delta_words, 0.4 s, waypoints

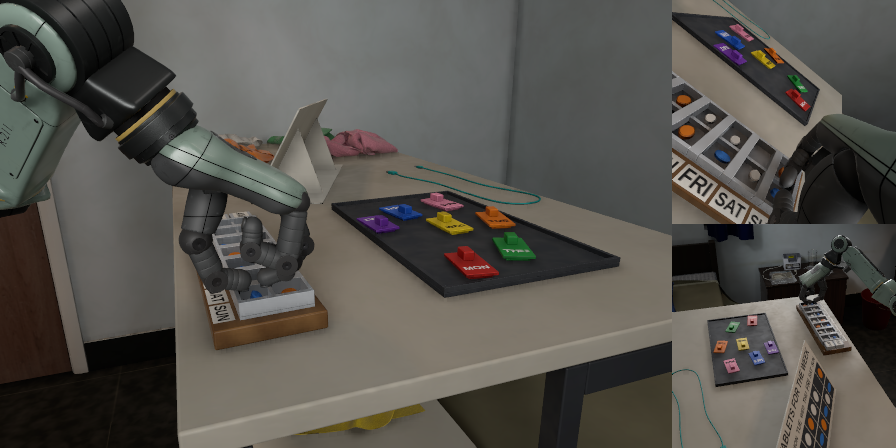R -80 193 428, 0 100 0, 94 0 34, 0, tips 22 42 129, 25 66 131, 8 54 76, -14 51 67. Base. Camera 230, -1 29 96, 100 3 0

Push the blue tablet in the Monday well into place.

R right 10 up 38 near 7 tipaway 0 open 11t500493500i499510500m500499510r501497511 B500500500
